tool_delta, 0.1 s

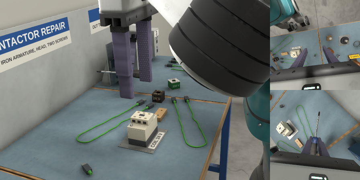R -50 350 977, -15 95 -29, -26 24 94, 26. L -11 200 493, 0 100 0, -44 0 -90, 70. Base. Camera 478, -3 40 92, 100 7 0

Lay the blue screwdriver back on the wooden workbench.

R501521505491490462474 L500500500500500500499
